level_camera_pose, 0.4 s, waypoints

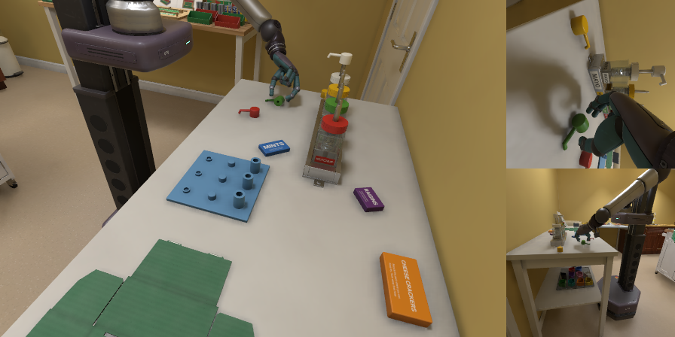R 121 392 896, -31 74 -60, 89 0 -46, 46, tips 15 16 124, 24 77 125, 7 77 125, -10 40 66, -21 39 60. Base. Camera 1289, 4 63 78, 100 -7 0
R530598474469574440589500454046t500500500i500500500m500500500r500500500l500500500 B500500500

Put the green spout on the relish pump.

R530602474470574440589500455047l500500499
